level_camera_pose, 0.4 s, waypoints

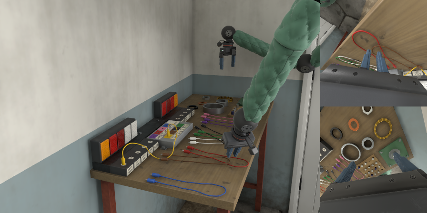R 418 349 1950, 0 100 0, 74 0 67, 110. L 271 555 1121, -9 87 49, -98 0 -18, 18. Camera 604, -1 30 96, 100 3 0
R605587737500600500574500567110 L568639530491587549402500482018

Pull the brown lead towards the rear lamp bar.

L567643538
